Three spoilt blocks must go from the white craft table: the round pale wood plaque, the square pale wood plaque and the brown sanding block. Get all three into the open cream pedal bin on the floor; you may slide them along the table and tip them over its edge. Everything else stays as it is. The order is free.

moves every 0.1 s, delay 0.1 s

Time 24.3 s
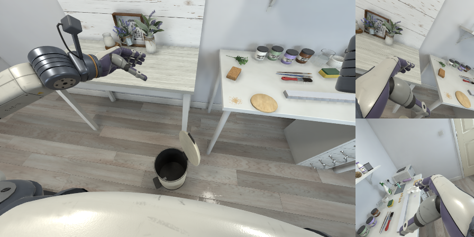C554 R608533313546540579589484457096t515488623i521606624m504606625r487607622l472604602e616488234 L472563348585549518519503402096t515512623i521394624m504394625r487393622l472396602e367561271

hold
R500502500 L500502500
R500508500e500508500 L500508500e500508500
R500516500e500517499 L500516500e500517500
R500523500e500523500 L500524500e500523500
R500527500e500523503 L500528500e500523499
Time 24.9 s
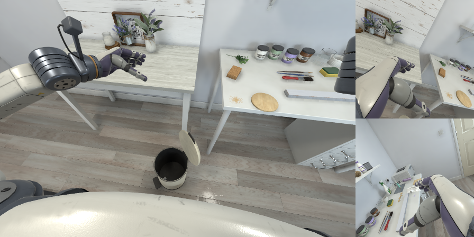C554 R608533313546540579589484457096t515488623i521606624m504606625r487607622l472604602e616488235 L472563348585549518519503402096t515512623i521394624m504394625r487393622l472396602e367561271

R500527500e500522504 L500527500e500522499
R500524500e500522502 L500524500e500522500
R500521500e500521499 L500520500e500521500
R500521500e500522499 L500521500e500522500
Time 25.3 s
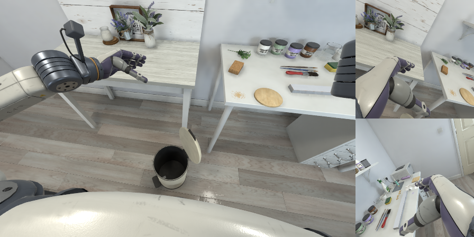C554 R608535313546540579589484457096t515488623i521606624m504606625r487607622l472604602e616488235 L472565348585549518519503402096t515512623i521394624m504394625r487393622l472396602e367561271

R500521500e500522499 L500521500e500522500
R500522500e500522500 L500522500e500522500
R500521500e500522500 L500521500e500522500
R500517500e500521497 L500517500e500521501
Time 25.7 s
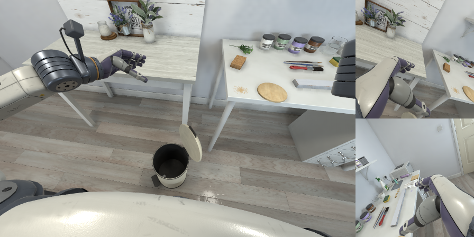C554 R608535313546540579589484457096t515488623i521606624m504606625r487607622l472604602e616488235 L472565348585549518519503402096t515512623i521394624m504394625r487393622l472396602e367561271

R500510500e500516496 L500510500e501516502
hold
hold
R500500500
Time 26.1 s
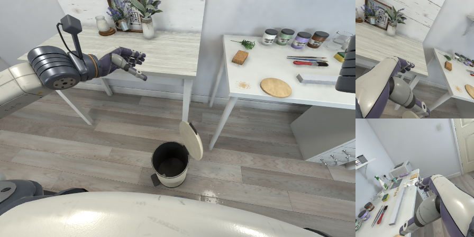C554 R608533313546540579589484457096t515488623i521606624m504606625r487607622l472604602e616488234 L472563348585549518519503402096t515512623i521394624m504394625r487393622l472396602e367561271

hold
hold
R501504504t500506501i500494501m500493500r500493500l500495503
R502507508t500512501i500488501m500488500r500488500l500491505
R501506508t500513501i500486501m500488500r500488500l500491504
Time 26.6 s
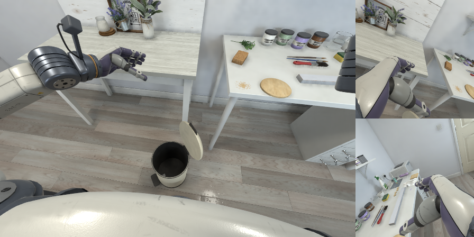C554 R608533313546540579589484457096t515489624i521604625m504605625r488605622l472603603e616488235 L472563348585549518519503402096t515512623i521394624m504394625r487393622l472396602e367561272

Rt500512500i500489500m500488500r500488500l501490504
Rt500512500i500489500m500488500r500488500l501492503
Rt500512500i500489500m500488500r500488500l500484502
Rt500512500i500489500m500488500r500488500
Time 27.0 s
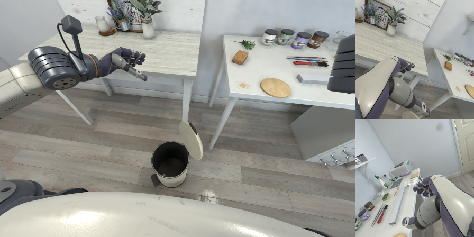C554 R608535315546540579589484457066t515506624i521587626m504588625r488588622l473591609e615488237 L472563348585549518519503402096t515512623i521394624m504394625r487393622l472396602e367561271

Rt500503500i500499500m500499500r500495500l500495499
Ri500498500m500498500r500498500
R501501500t500503500i500496500m500496500r500497500l500499500
R502502500500500502500t500504500l500497500
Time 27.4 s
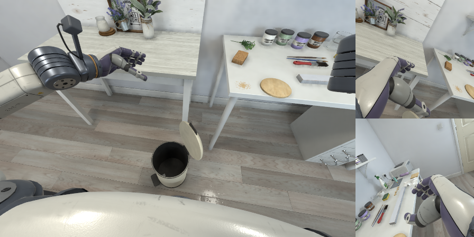C554 R608535315546540579589484457051t515514624i521580626m504580625r488578622l472580609e615488237 L472563348585549518519503402096t515512623i521394624m504394625r487393622l472396602e367561271

R504504501501501506500t500505500m500496500
R506506501502501510500t501512498i500493499m500497499e508507493
R508509502503502513500t500501500i500499500m500499500e510508490
R509511502504502516500i500501500e512511488
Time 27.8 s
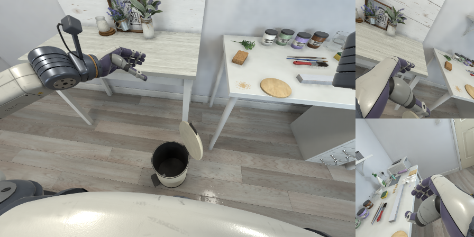C554 R609536316543542579589491456038t515521624i521573625m504574625r488575622l472577609e618490236 L472563348585549518519503402096t515512623i521394624m504394625r487393622l472396602e367561271

R510513504504502520500e515516486
R510514505506502524500e518520484
R509516507507503527500e519523484
R507516508509503530500e520526483
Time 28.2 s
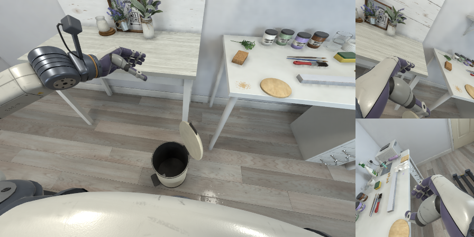C554 R613542317533548581587518454040t515519624i521574626m504574625r488575622l472577609e624496230 L472563348585549518519503402096t515512623i521394624m504394625r487393622l472396602e368561271

R505516511511503533500e521530482
R502513514513502537500e522535482
R500510517515502541500e522541483
R497505519517503543500e521545484
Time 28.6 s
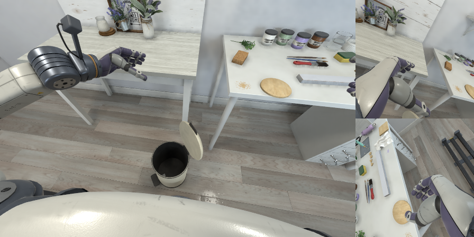C554 R614548322514546587566561456040t515519624i521574625m504574625r488575622l472577609e632508223 L472563348585549518519503402096t515512623i521394624m504394625r487393622l472396602e368561271

R496500522519503545500e519550487
R496492525521503548500e517554490
R499484527523504551500e514556495
R504478527524505552500e511559498
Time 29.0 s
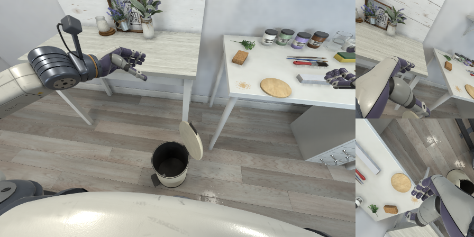C554 R612547331495525597512596476040t515519624i521574625m504574625r488575622l472577609e640527218 L472563348585549518519503402096t515512623i521394624m504394625r487393622l472396602e368561271

R510473527525505553500
R517469526525506555500e504566509
R526469525524506556500
R535471525524507558500
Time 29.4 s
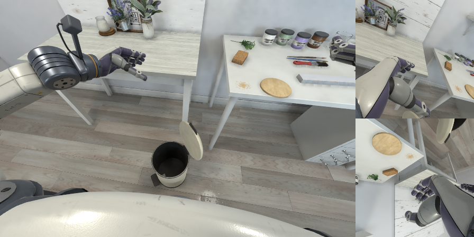C554 R616535342499487599440579510040t515519624i521574625m504574625r488575622l472577609e643550219 L472563348585549518519503402096t515512623i521394624m504394625r487393622l472396602e367561271

R543478525523508559500e490563525
R549488525521508560500e485560531
R551500526519507559500e480557535
R550514529516507559500
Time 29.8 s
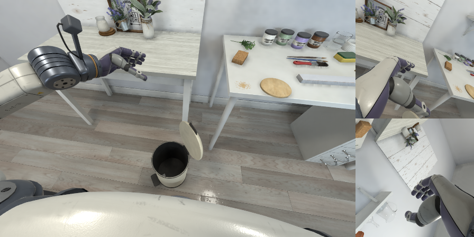C554 R633525352530469590405504532040t515519624i521574625m504574625r488575622l472577609e639575229 L472563348585549518519503402096t515512623i521394624m504394625r487393622l472396602e367561271

R545528533512507558500
R537540537509506557500
R527548540507506555500
R521551541505506553500e463528546
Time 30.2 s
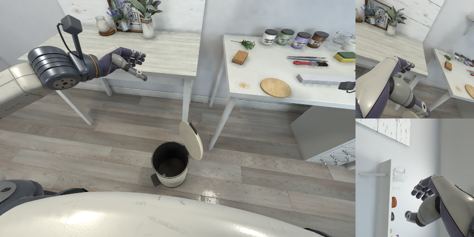C554 R653535365556491582438429534040t515519624i521574625m504574625r488575622l472577609e629593245 L472563348585549518519503402096t515512623i521394624m504394625r487393622l472396602e367561271

R518550538503508550500e462520547
R518548533501511548500e462513547
R516547529499512546500e461507546
R509546526498511543500e463501544
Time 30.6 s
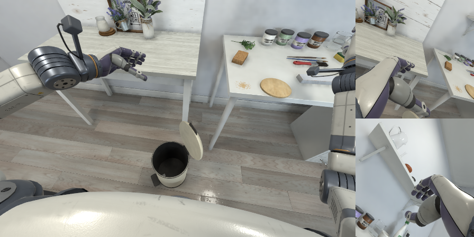C554 R661558380558530576505406533040t515519624i521574625m504574625r488575622l472577609e614602264 L472563348585549518519503402096t515512623i521394624m504394625r487393622l472396602e367561271

R497548526496509541500e463496542
R484547526493506538500e464492539
R472543526492503535500e466489535
R462539526492501532500e468488531
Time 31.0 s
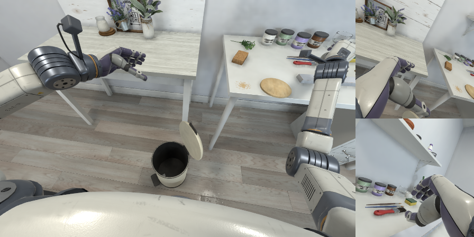C554 R660578391538563567560427534040t515519624i521574625m504574625r488575622l472577609e599601280 L472563348585549518519503402096t515512623i521394624m504394625r487393622l472396602e367561271

R456534524492499528500e471488526
R454528521491497524500e474488522
R456521517492497520500e478488518
R458516514493496517500e481489515
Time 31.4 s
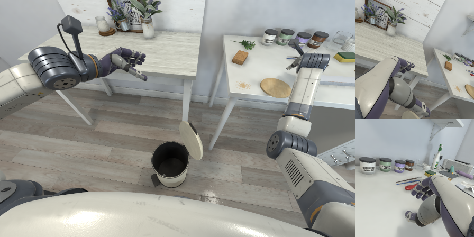C554 R642593400508580559582461542040t515519624i521574625m504574625r488575622l472577609e587597291 L472563348585549518519503402096t515512623i521394624m504394625r487393622l472396602e368561271

R465512510494496514500e485491511
R472509508495497511500
R481505505497498507500
R489503503
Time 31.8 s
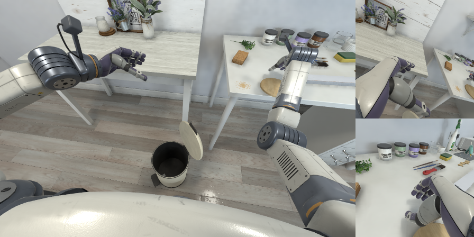C554 R626599405488585552586483548040t515519624i521574625m504574625r488575622l472577609e580593296 L472563348585549518519503402096t515512623i521394624m504394625r487393622l472396602e368561271

hold
hold
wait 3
R500501500
R500504500
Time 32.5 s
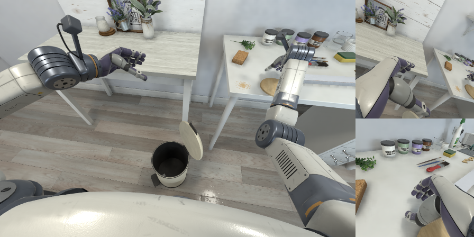C554 R623600405485585551586486549040t515519624i521574625m504574625r488575622l472577609e579592297 L472563348585549518519503402096t515512623i521394624m504394625r487393622l472396602e367561271

R500506500e504502497
R500507500e506503496
R500506500e506503496
R499507500e505503497
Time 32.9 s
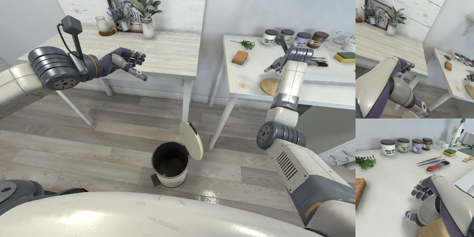C554 R623602405485585551586486549040t515519624i521574625m504574625r488575622l472577609e580593296 L472563348585549518519503402096t515512623i521394624m504394625r487393622l472396602e367561271

R500506501e505502497
R500506500e506502497
R500506500e506502497
R500506500e506502497
